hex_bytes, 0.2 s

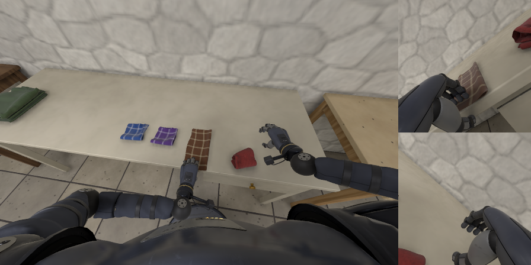R 308 536 346, -5 88 47, -9 -47 88, 49, tips 15 15 125, 21 79 126, 4 79 126, -13 79 121, -28 82 110. L -21 652 236, 7 86 51, -12 51 -85, 35, tips 15 -23 125, 21 -72 126, 4 -73 126, -12 -71 122, -28 -73 109. Base. Head -5 55. Camera 1453, 0 82 57, 100 0 0

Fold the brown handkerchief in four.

8008008008008008007CA8008008008008008008008008008008008008008008007F98147FB8A380A7F8BC48017AF7E78008347F58007FE7F68008478007FF845800800800800800800
